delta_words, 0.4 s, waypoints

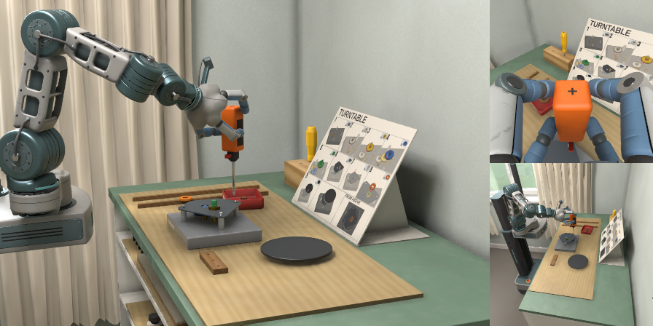R -39 294 1845, 51 42 75, 43 63 -65, 57, tips 0 -37 156, 40 0 157, 0 39 157, -38 0 156. Base. Camera 578, 0 21 98, 100 2 0

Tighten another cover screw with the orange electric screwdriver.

R left 18 up 3 near 66 tipaway 0 close 14t500519493i469501487m500468486r529501488 B500500500
